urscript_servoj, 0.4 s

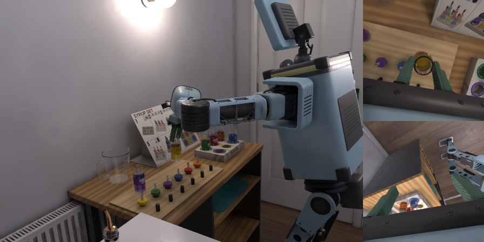R joints 146 93 -118 125 -72 93 130, 313 -393 1096, 2 25 -97, -100 8 0, 110. L joints 103 66 -87 115 75 -81 -123, 482 345 1047, 33 4 -94, 13 -99 0, 37. Torso joints 490. Base. Camera -428 1278 1470, 66 -71 -26, -74 -67 -5
servoj([2.5433, 1.6267, -2.0558, 2.1871, -1.2580, 1.6285, 2.2635]) # right
rq_move(0) # right
servoj([1.8037, 1.1604, -1.5225, 2.0042, 1.3015, -1.4180, -2.1466]) # left
rq_move(170) # left
set_torso([0.490])
set_base([0.000, 0.000, 0.0000])

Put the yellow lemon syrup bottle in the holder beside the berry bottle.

servoj([2.5417, 1.6274, -2.0579, 2.1865, -1.2594, 1.6267, 2.2619]) # right
servoj([1.8688, 0.9439, -1.5289, 2.0655, 1.3203, -1.5227, -1.8858]) # left
rq_move(193) # left
